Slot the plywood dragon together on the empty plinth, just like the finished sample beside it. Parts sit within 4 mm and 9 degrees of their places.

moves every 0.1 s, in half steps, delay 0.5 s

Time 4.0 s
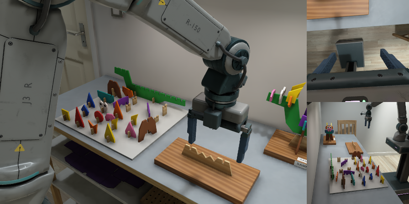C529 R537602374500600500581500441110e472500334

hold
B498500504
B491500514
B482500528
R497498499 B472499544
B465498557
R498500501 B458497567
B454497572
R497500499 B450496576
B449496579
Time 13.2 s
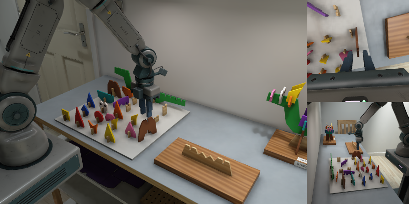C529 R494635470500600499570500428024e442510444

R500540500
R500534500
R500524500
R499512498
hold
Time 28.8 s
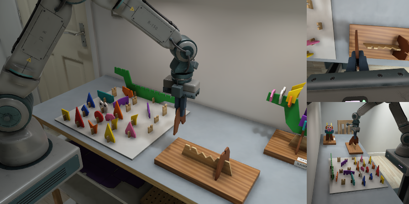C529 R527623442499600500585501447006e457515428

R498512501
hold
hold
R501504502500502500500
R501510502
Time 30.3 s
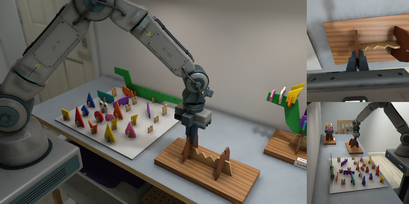C529 R532642434499600500580501440006e468524429

R500504500
R500502500500500500510
hold
hold
hold
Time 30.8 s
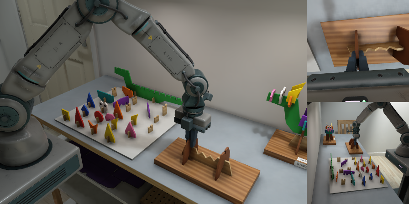C529 R532644434499600500580501440006e469525429

R500496500
R500484500
R500466500
R501448497
R497436499
R482440503500502500500
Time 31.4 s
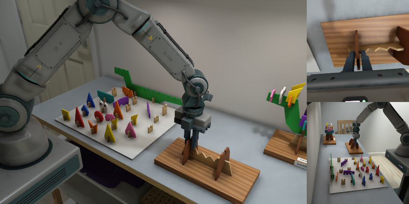C529 R532644434499600500580501440016e469525429

R462450512500508500500
R434466524500520500500
R413482535500530500509
R399496543500536500500
R397506550500536500500
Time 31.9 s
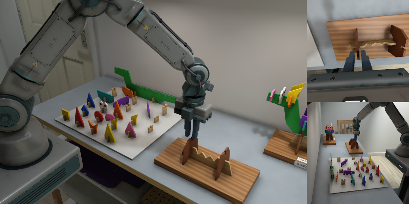C529 R531632434499600500580501439016e462519428

R402512555501536502500
R404516560499534503500
R407518563499534503500
R409522567500534500500
R412522570500534500500
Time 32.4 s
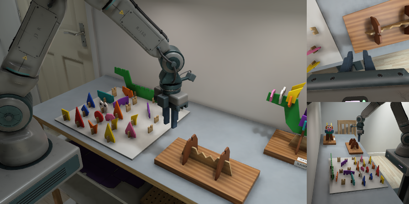C529 R510628442500600500562500422025e446509432

R415524571500532500500
R419524576501532502500
R420526578501534502500
R424526582501534502500
R428528585500534500500
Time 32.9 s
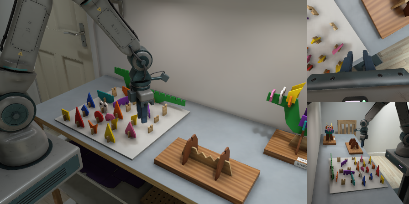C529 R486633459500600500536500407025e435505439

R433528587502534499500
R435528588500536500500
R443528590500536500500
R450532587501534502500
R467534564503522501500
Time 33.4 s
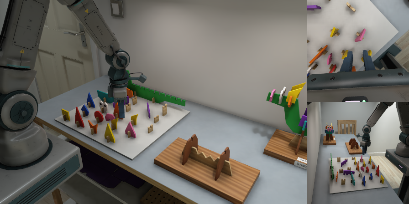C529 R466639479499600499507499400025e427507450

R482530540502510499500
R493518518
hold
hold
R502500499
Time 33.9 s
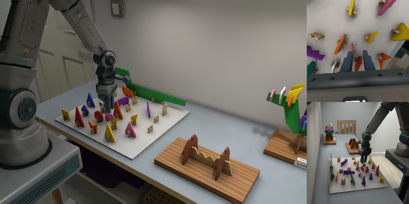C529 R452647500499600500479499402025e420514466

R502502499
R502510499
R504518498
R502524499
R502522499
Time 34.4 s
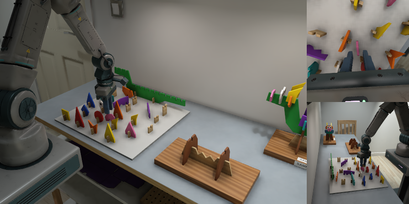C529 R452650502500600500478500402025e420516468

R500514500
hold
hold
R500500500500500500476
hold
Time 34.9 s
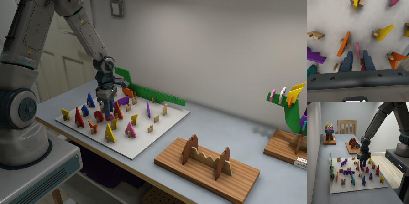C529 R452654502500600500478500402025e422518471

hold
hold
hold
hold
R500482500
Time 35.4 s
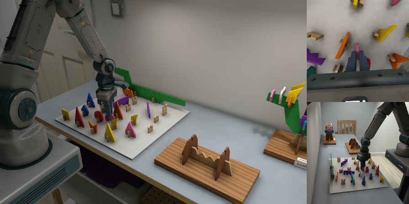C529 R452654502500600500478500402005e423518471

R498462501
R494438507
R486426519500496500500
R477422542500482500500
R467426564500468500500
R466438580498462501500
R470448589500462500500
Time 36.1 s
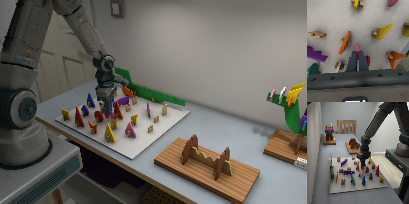C529 R452648502500600500478500402005e419515467

R476458593500460500500
R480462596500460500500
R487464597500460500500
R492466599500460500500
R498470598500460500500
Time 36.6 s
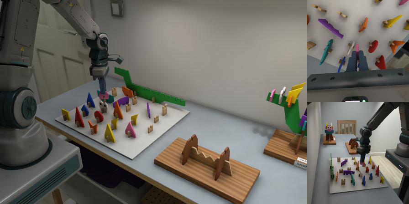C529 R444630519500600500503500400005e412511464

R503472599501460502500
R511474597503460501500
R517476597502462499500
R523482595502462499500
R527488593500460500500
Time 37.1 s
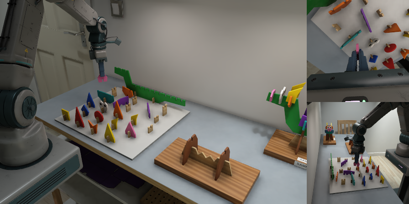C529 R441621544500600499538499407005e413518473

R534494585500460500500
R536502578502464499500
R531516558502476499500
R520524537503488501500
R512518517
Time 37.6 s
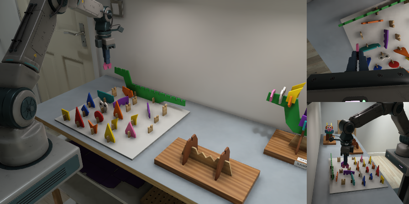C529 R445616568499600499567500426005e419534488

hold
hold
hold
hold
R501506502
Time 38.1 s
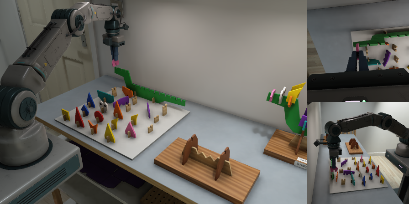C529 R452620581499600499580501440005e426553497

R503512503
R503516503
R501514502499500498500
R494514502498498494500
R492516506494498492500
R488516507494500492500
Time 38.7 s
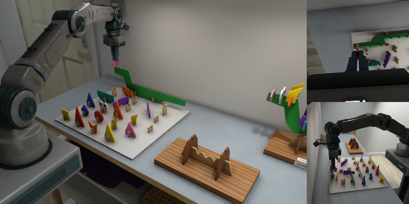C529 R452620581499600500580501440005e426554498

R491516508494502492500
R495514504496500495500
R498514501
hold
hold
